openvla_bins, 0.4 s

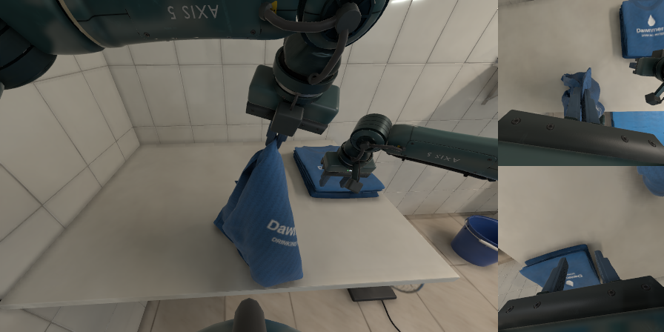R 251 50 534, 2 56 83, -100 -5 6, 50. L 46 -47 327, -11 43 90, 96 28 -2, 5. Base. Head 0 36. Camera 1321, 0 -81 -59

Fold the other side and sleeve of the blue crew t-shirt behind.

128 128 128 128 128 128 115 118 132 139 124 124 128 6 128 128 128 128 128
